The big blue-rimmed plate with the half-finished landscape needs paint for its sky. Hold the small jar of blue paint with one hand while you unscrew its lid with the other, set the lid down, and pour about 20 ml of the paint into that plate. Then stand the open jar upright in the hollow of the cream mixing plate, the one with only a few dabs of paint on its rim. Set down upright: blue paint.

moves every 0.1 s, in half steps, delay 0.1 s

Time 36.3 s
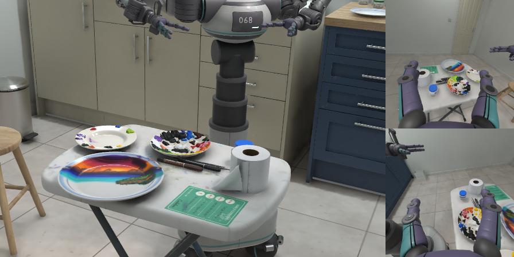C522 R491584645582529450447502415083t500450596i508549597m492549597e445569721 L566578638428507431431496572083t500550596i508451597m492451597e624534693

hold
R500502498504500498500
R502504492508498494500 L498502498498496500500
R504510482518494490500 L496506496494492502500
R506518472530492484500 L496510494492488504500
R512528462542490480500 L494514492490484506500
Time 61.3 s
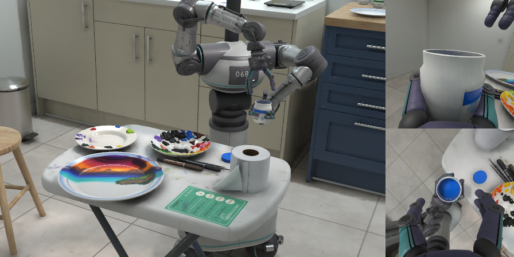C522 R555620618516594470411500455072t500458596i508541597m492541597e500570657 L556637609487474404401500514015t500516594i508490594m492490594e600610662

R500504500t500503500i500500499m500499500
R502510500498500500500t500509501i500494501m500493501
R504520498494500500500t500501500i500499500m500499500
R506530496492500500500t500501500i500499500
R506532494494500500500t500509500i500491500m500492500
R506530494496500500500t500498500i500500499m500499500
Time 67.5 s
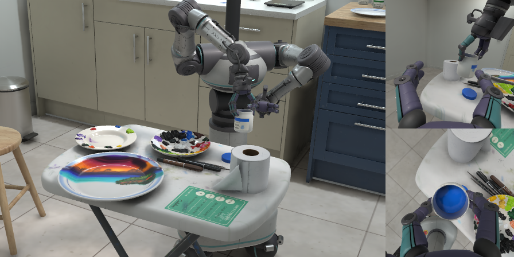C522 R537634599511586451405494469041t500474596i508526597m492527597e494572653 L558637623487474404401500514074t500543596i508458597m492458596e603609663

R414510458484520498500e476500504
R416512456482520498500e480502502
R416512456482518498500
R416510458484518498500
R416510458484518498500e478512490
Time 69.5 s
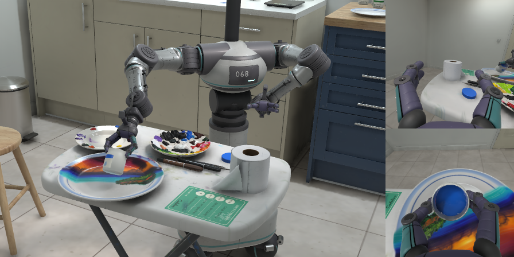C522 R453647554473550418405500531041t500474596i508526597m492527597e464610643 L558637624487474404401500514074t500543596i508458597m492458596e603609663

R492500494e506506494
hold
R500498500
hold
hold
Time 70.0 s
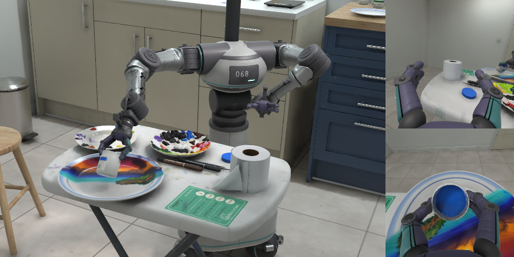C522 R451648553473549417405501531041t500474596i508526597m492527597e464610642 L558637624487474404401500514074t500543596i508458597m492458596e603609662

hold
hold
hold
hold
hold
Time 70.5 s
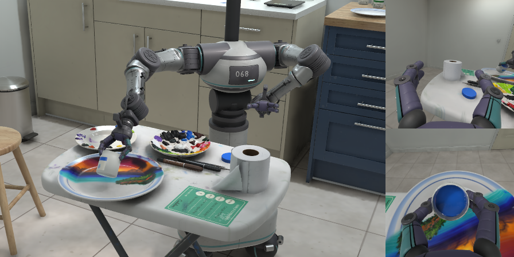C522 R451648553473549417405501531041t500474596i508526597m492527597e464610642 L558637624487474404401500514074t500543596i508458597m492458596e603609662

hold
hold
R502500500496490500500
R504502500490480502500e478516514
R504504502486474502500
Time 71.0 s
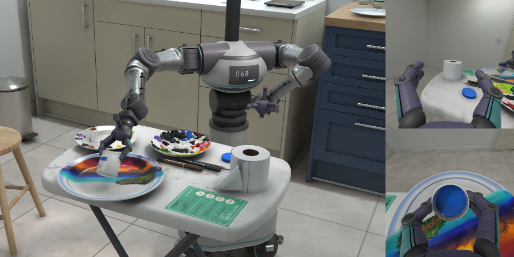C522 R452648553477547415404501526041t500474596i508526597m492527597e462612643 L558637624487474404401500514074t500543596i508458597m492458596e603609662

R504504502484468502500e472528520
R504502502482466502500
R502502504482466502500
R504502504482466500500
R504498502482468498500e504508494
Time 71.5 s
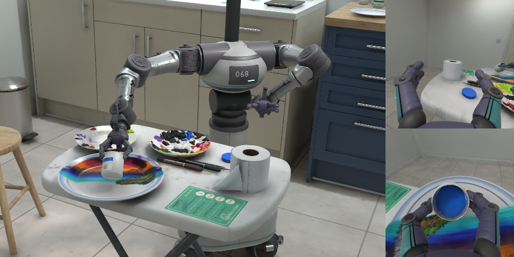C522 R453649554504533406400501497041t500474596i508526597m492527597e457619647 L558637624487474404401500514074t500543596i508458597m492458596e603609663

R502498502486478498500
R502494502486490500500
R500498502490498498500
R498496502492500498500
hold
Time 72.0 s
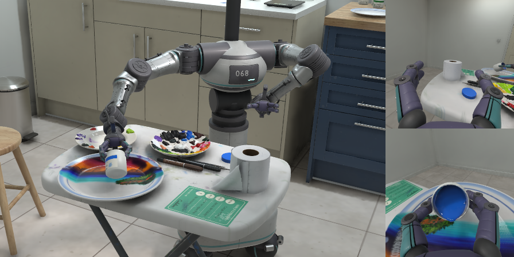C522 R454649554517522404401501483041t500474596i508526597m492527597e458620646 L558637624487474404401500514074t500543596i508458597m492458596e603609662

R500500502496500500500
hold
R502498500498500500500
R502498500498500500500
hold
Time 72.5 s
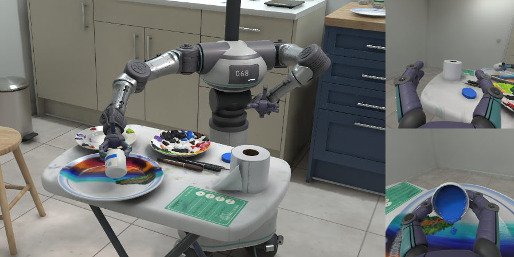C522 R454648554517519403401501483041t500474596i508526597m492527597e457622647 L558637624487474404401500514074t500543596i508458597m492458596e603609662

R500498502496500500500
hold
R500498502498500498500
R500498500498500498500
hold
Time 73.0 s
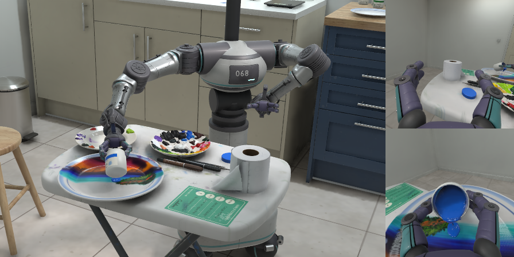C522 R454648554517517403401501483041t500474596i508526597m492527597e457622647 L558637624487474404401500514074t500543596i508458597m492458596e603609662

R500500502496500500500
hold
hold
R500498500498500500500
hold
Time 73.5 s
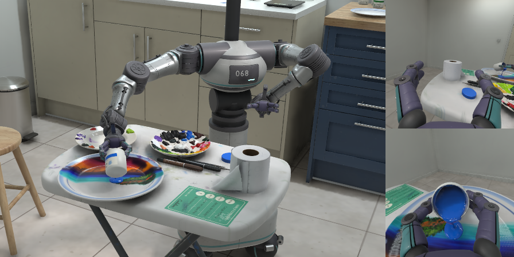C522 R454648555517514402401501483041t500474596i508526597m492527597e457623648 L558637624487474404401500514074t500543596i508458597m492458596e603609662

R500498500498500500500
hold
hold
hold
hold
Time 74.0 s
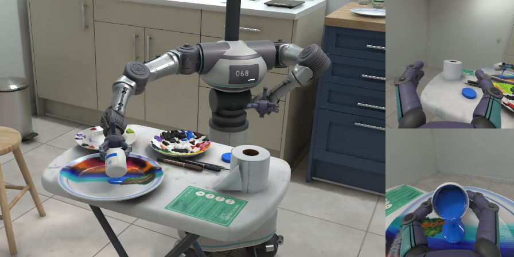C522 R453648554517513402401501483041t500474596i508526597m492527597e457623647 L558637624487474404401500514074t500543596i508458597m492458596e603609662

hold
R500498502
hold
hold
R500498500
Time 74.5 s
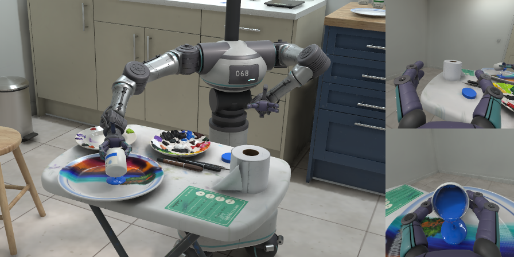C522 R453648555517513402401501483041t500474596i508526597m492527597e457623648 L558637624487474404401500514074t500543596i508458597m492458596e603609662

hold
hold
R500498500498500500500
R500498502496500498500
R500498502496500498500
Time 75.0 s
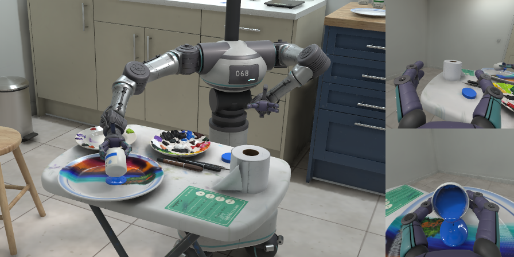C522 R453648555517512402401501483041t500474596i508526597m492527597e457623648 L558637624487474404401500514074t500543596i508458597m492458596e603609662

R500498502496500500500
R502498500496500500500
R502500500496500500500
R500500500
hold
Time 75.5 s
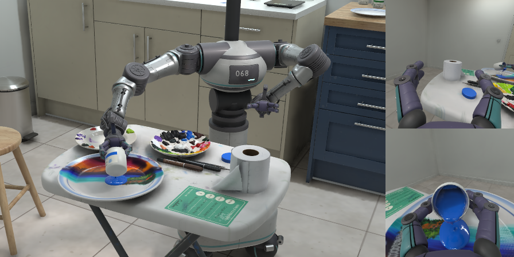C522 R454648555517509402401501483041t500474596i508526597m492527597e457624648 L558637624487474404401500514074t500543596i508458597m492458596e603609662

hold
hold
R500498502498500500500
R500498502496500500500
R500498502496500498500
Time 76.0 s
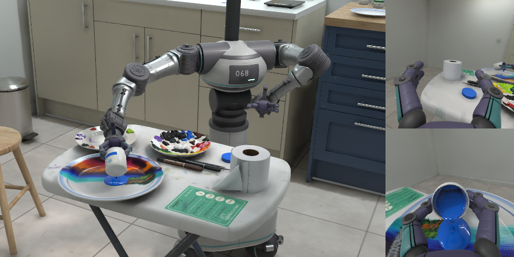C522 R453648555517508402401500483041t500474596i508526597m492527597e457625648 L558637624487474404401500514074t500543596i508458597m492458596e603609662

hold
R500500500498500500500
hold
R502498502498500500500
hold
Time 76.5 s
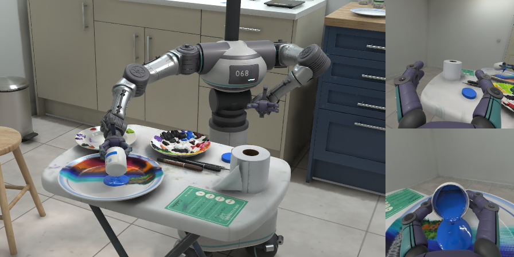C522 R454648555517506402401501483041t500474596i508526597m492527597e457625648 L558637624487474404401500514074t500543596i508458597m492458596e603609662

R500498500500500500500
R500500498506500500500
R502500498514500502500
R502500498522502504500
R500502496526506504500
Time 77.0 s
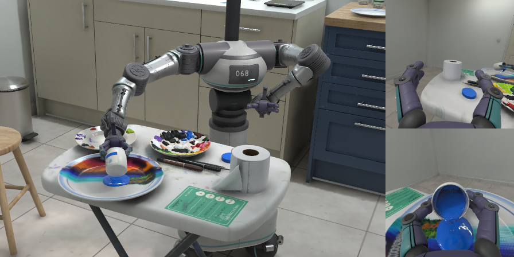C522 R454648555517510402401501483041t500474596i508526597m492527597e457624648 L558637624487474404401500514074t500543596i508458597m492458596e603609662

R498500496526512502500
R496498498522518500500
R496498498520524500500
R498498498518528500500
R498498498516530500500
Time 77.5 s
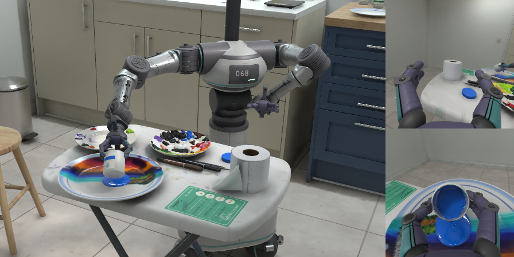C522 R453649554504532405400502497041t500474596i508526597m492527597e457618647 L558637624487474404401500514074t500543596i508458597m492458596e603609662

R494496498514528500500
R496496498512524500500
R498496500508516500500
R500498500506510500500
hold
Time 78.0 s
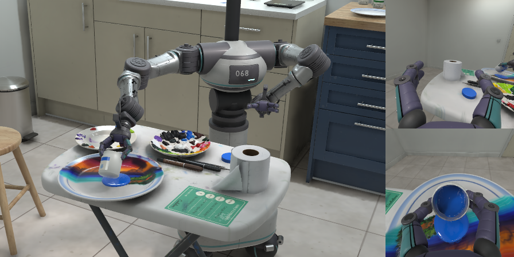C522 R452648553483543412402501520041t500474596i508526597m492527597e458619646 L558637624487474404401500514074t500543596i508458597m492458596e603609662

hold
hold
hold
hold
hold
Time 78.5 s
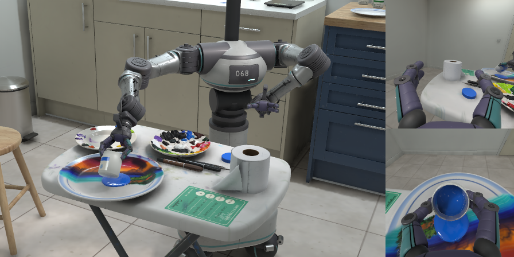C522 R452648553481545413402501522041t500474596i508526597m492527597e459619645 L558637624487474404401500514074t500543596i508458597m492458596e603609662

R498498510502502498500
R496496520506504496500
R492492536512508494500
R488490552518512492500
R484488568522514488500
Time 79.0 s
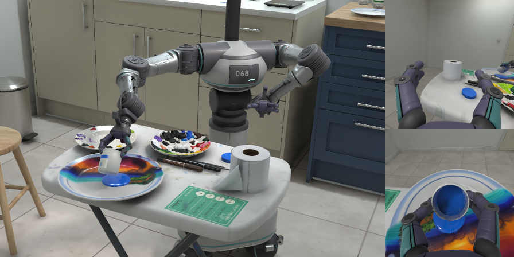C522 R451648558479549416403502525041t500474596i508526597m492527597e455617649 L558637624487474404401500514074t500543596i508458597m492458596e603609662

R482486578524516488500
R482486584526516488500
R482486584528518486500
R480486582528518486500
R480486582528518486500
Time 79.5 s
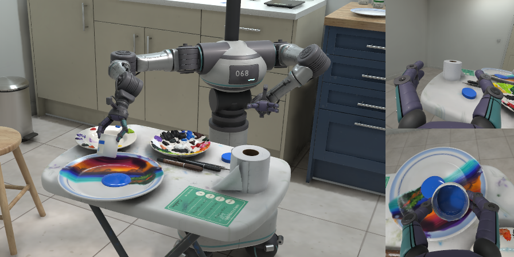C522 R446645579475570433409506540041t500474596i508526597m492527597e445616662 L558637624487474404401500514074t500543596i508458597m492458596e603609662

R480486582528518486500
R482486582526516486500
R482488582526516488500
R480492578524516488500
R482498572520514490500
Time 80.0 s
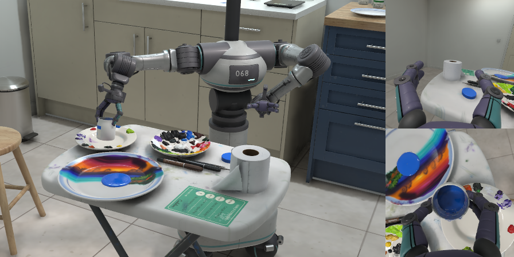C522 R440641603476588459418504557041t500474596i508526597m492527597e440620674 L558637624487474404401500514074t500543596i508458597m492458596e603609662

R486504564518510492500
R488508552512508494500
R490512540508506496500
R494510528
R496504516
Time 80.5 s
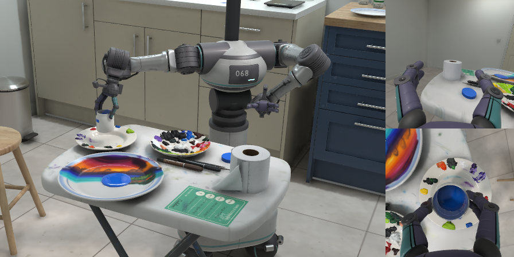C522 R437643617479594471423502564041t500474596i508526597m492527597e439623681 L558637624487474404401500514074t500543596i508458597m492458596e603609662

R498500508502500500500
hold
R500500500
hold
hold
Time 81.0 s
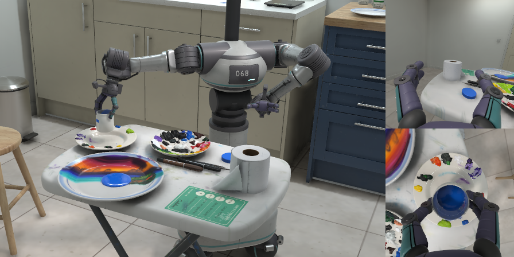C522 R436644620479594473423501564041t500474596i508526597m492527597e438624683 L558637624487474404401500514074t500543596i508458597m492458596e603609662

hold
hold
hold
hold
hold
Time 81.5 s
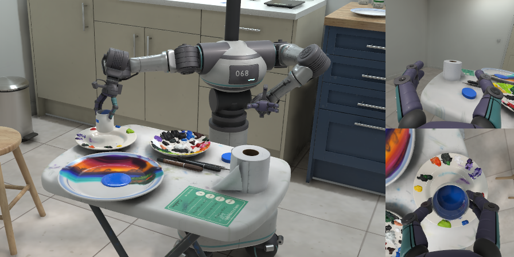C522 R436644620479594473423501564041t500474596i508526597m492527597e438624683 L558637624487474404401500514074t500543596i508458597m492458596e603609662

hold
hold
hold
hold
hold
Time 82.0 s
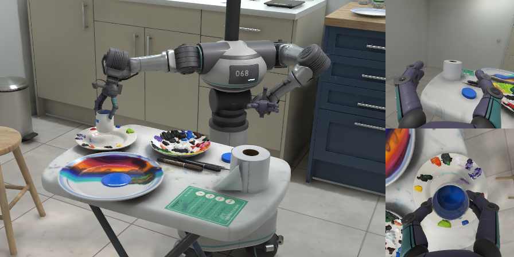C522 R436644620479594473423501564041t500474596i508526597m492527597e438624683 L558637624487474404401500514074t500543596i508458597m492458596e603609662

R500504500
R500510498
R498520498502500500500
R496526498
R498528496502502498500
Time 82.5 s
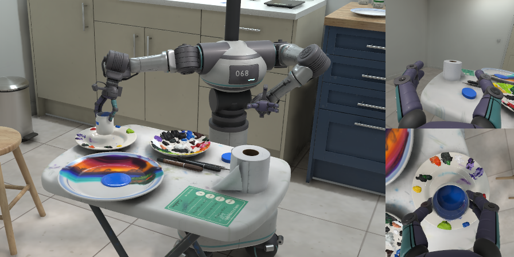C522 R436647619479594473423501564041t500474596i508526597m492527597e438624683 L558637624487474404401500514074t500543596i508458597m492458596e603609662

R498526498
R500518500502500500500
R500512500
R500508498
R500504500
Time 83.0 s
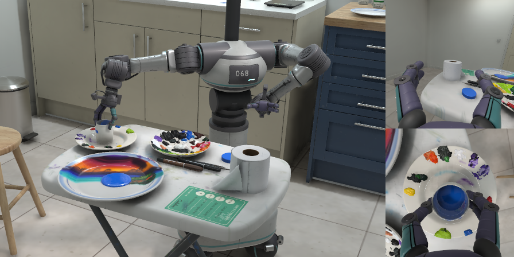C522 R436653619480595475424501564041t500474596i508526597m492527597e438625683 L558637624487474404401500514074t500543596i508458597m492458596e603609662

hold
hold
hold
Rt500526491i500479495m500478495
Rt500513498i500490499m500490499
